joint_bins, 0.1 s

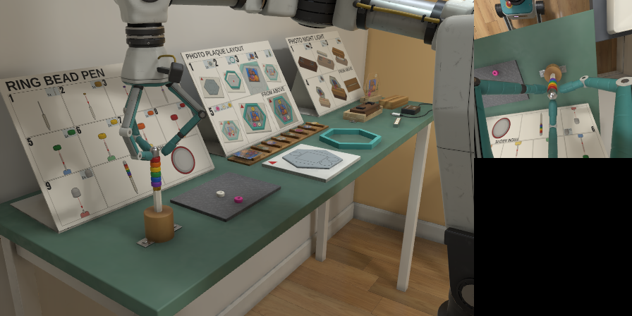R joints 106 -8 -91 66 -79 92 -163, 481 235 133, 0 0 -100, 55 84 0, 24, tips 0 -18 168, 16 9 168, -16 9 167. Torso joints 296. Camera -145 643 410, 68 -65 -34, -70 -72 0

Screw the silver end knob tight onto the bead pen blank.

128 128 128 128 128 128 128 27 128 132 128 124 126 128 131 126 129 128
